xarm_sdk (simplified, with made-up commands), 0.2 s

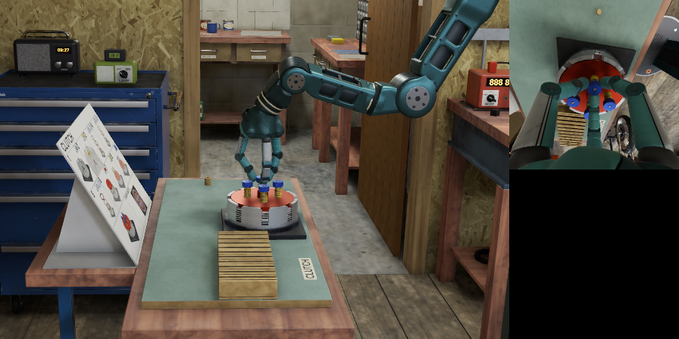R 563 43 122, -1 1 -100, -96 28 1, 20, tips 0 -18 152, 16 9 153, -16 9 153. Base. Camera 555 1655 597, 1 -96 -27, -100 -2 2
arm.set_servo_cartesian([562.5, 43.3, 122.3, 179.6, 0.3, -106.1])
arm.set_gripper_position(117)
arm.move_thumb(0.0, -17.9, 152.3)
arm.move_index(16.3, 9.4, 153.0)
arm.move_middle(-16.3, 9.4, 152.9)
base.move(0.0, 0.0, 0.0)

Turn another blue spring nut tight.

arm.set_servo_cartesian([562.9, 43.0, 122.1, 179.6, 0.3, -123.6])
arm.set_gripper_position(33)
arm.move_thumb(0.0, -14.4, 150.3)
arm.move_index(9.0, 5.5, 149.3)
arm.move_middle(-9.1, 5.6, 149.2)
